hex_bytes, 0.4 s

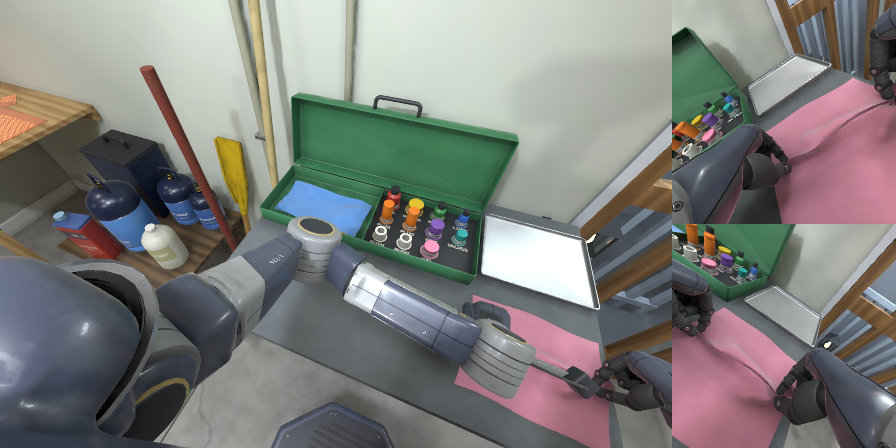R 463 552 95, -15 99 5, 30 0 96, 0, tips 14 37 124, 17 52 125, 7 44 67, -10 42 59, -22 41 53. L 294 573 173, 14 99 -7, -46 0 -89, 0, tips 16 -51 123, 15 -65 125, 6 -44 68, -10 -40 60, -21 -40 55. Base. Head 22 50. Camera 588, 0 77 64, 100 0 0

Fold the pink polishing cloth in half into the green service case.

800800800800800800FFF8008008008008008008008008008008008008008008008097F07E88108017F9FFC8008008008008008008027EC7C97F47E97DC7F87F27D5800800800800800
